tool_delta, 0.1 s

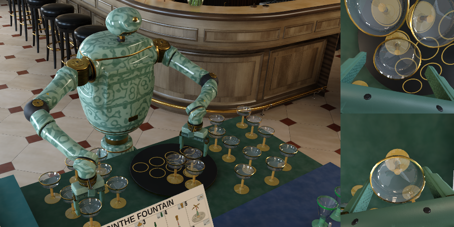R -273 1004 1108, 0 100 0, -83 0 -56, 87. L 138 989 1494, 0 100 3, -88 -1 47, 110. Base. Camera 1136, 1 47 88, 100 -3 0

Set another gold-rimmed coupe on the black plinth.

R496487454500500499496 L468495479500500499500 B500500500
